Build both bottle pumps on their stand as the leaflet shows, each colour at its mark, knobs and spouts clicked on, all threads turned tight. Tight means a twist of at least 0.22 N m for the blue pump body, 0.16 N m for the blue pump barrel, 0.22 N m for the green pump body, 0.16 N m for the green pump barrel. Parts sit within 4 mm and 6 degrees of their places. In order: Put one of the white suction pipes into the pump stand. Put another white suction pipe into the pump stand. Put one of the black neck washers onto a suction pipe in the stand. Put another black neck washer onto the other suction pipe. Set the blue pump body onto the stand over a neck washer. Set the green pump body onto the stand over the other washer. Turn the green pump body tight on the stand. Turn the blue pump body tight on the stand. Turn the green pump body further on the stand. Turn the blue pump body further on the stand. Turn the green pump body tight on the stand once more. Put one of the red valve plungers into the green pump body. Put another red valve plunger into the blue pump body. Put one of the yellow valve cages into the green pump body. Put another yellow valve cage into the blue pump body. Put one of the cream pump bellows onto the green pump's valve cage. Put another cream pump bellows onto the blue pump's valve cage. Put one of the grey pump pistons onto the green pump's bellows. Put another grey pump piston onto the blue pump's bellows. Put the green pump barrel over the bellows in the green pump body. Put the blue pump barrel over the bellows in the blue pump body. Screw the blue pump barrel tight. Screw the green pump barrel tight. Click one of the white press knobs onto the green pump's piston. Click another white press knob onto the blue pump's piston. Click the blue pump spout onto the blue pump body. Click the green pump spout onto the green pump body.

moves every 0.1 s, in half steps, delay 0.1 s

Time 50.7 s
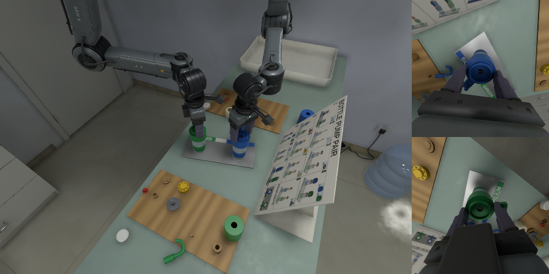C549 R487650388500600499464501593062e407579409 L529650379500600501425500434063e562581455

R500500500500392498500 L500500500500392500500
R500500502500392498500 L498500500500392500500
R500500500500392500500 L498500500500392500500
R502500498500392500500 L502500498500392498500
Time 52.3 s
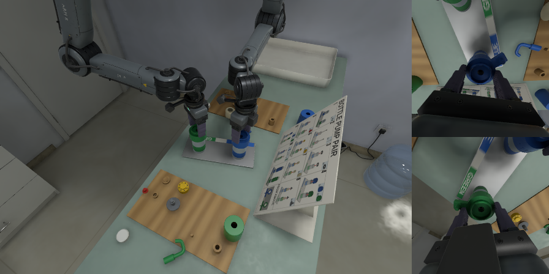C549 R487650388500600500559500419062e403578399 L529650379500600500557500582063e558580458

R500500502502392502500 L500500500500390500500
R500502502502392500500 L500500502500392500500
R500502498500392500500e511502474 L500500498500392500500e485502491
R498500498500392502500e505500493 L498502500500392500500e505500497
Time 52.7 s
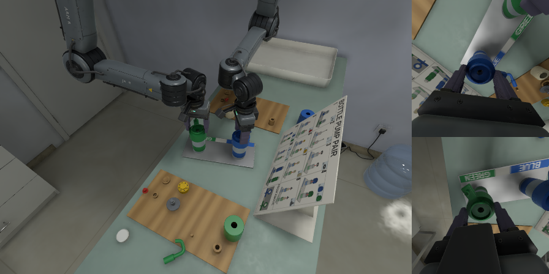C549 R488650388500600500600500491062e408579392 L529650379500600500475500597063e550581455

R501500506502392500500e504500503 L504502503500392498500e507500497
R502500502500392500500e499500504 L502500500500390500500e500500498
R498502498500394500500e500500500 L498500498500394500500e498500498
R498500500500414500500e500500500 L500500502500414500500e500500498
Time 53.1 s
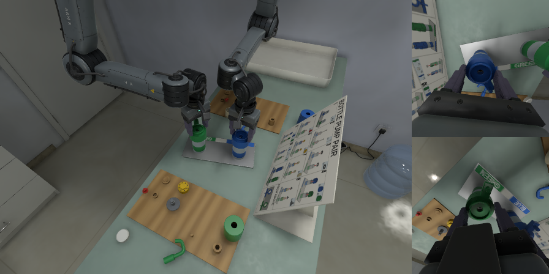C549 R488650388500600500580500560062e409580391 L529650379500600500416500555063e550582454

R500500500500440500470e500500498 L500500500500440500470e500500500
R500500500500468500500 L500500500500468500500
R500500500500490500500
R500500500
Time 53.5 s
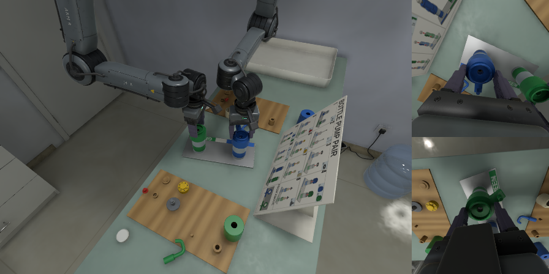C549 R487650388500600500534500594062e409580391 L529650379500600500400500500063e550582454

hold
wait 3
L500500502500500500512
hold
hold
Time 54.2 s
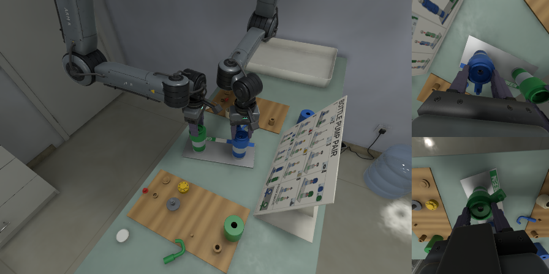C549 R487650387500600500533500595050e409580391 L529650378500600500400500498050e550582454

hold
L500500500
hold
R500500502500512500500 L500500500500512500500
R500500502500532500500 L500500500500532500500
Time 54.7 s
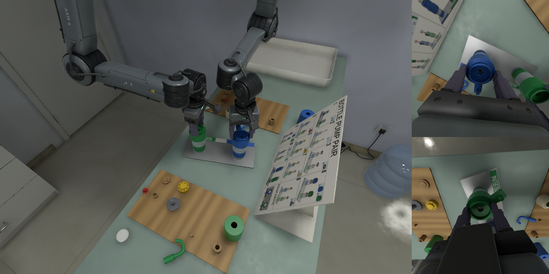C549 R487650387500600500533500595050e409580390 L529650378500600500400500498062e550582454

R502500502500558500500 L500500502500558500500
R502500502500584500500 L500500502500584500500
R502500502500600500500 L502500502500598500500
R500500502500604500500 L502500500500602500500
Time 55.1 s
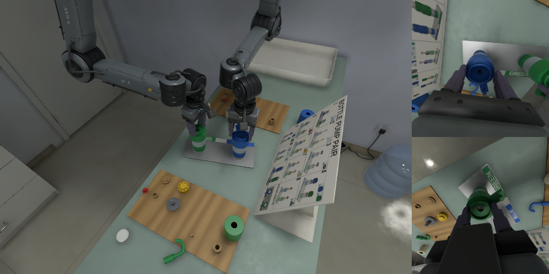C549 R487650387500600500569500573050e407579395 L529650379500600500409500541062e555581456

R500500502500604500500 L502500500502602500500
R500498502500604500500 L500500500502602500500
R502498502502604500500 L500498500500602502500
R502498502502604498500 L500500502500600502500
